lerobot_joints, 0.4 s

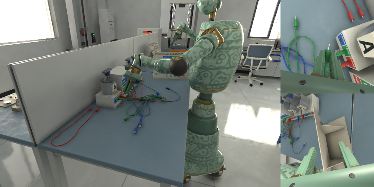R joints -15 68 51 106 -111 121 141, 353 -458 314, 35 55 -75, 26 -83 -49, 50. L joints 54 58 -58 100 76 -111 130, 506 429 112, 27 41 -87, 85 -53 1, 12. Torso joints 385. Base. Camera 148 1288 499, 27 -87 -40, -95 -30 1
{"right_j1.pos": -14.8, "right_j2.pos": 67.9, "right_j3.pos": 51.3, "right_j4.pos": 106.4, "right_j5.pos": -111.1, "right_j6.pos": 120.6, "right_j7.pos": 141.0, "right_grip.pos": 46, "left_j1.pos": 54.2, "left_j2.pos": 58.2, "left_j3.pos": -58.2, "left_j4.pos": 100.4, "left_j5.pos": 76.2, "left_j6.pos": -110.8, "left_j7.pos": 130.3, "left_grip.pos": 11, "t1.pos": 385.4, "forward.pos": 0.0, "left.pos": 0.0, "turn_left.pos": 0.0}

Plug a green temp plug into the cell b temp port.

{"right_j1.pos": -14.8, "right_j2.pos": 67.9, "right_j3.pos": 51.3, "right_j4.pos": 106.4, "right_j5.pos": -111.1, "right_j6.pos": 120.6, "right_j7.pos": 141.0, "right_grip.pos": 46, "left_j1.pos": 55.8, "left_j2.pos": 51.6, "left_j3.pos": -60.8, "left_j4.pos": 110.2, "left_j5.pos": 77.7, "left_j6.pos": -117.5, "left_j7.pos": 130.6, "left_grip.pos": 0, "t1.pos": 385.3, "forward.pos": 0.0, "left.pos": 0.0, "turn_left.pos": 0.0}
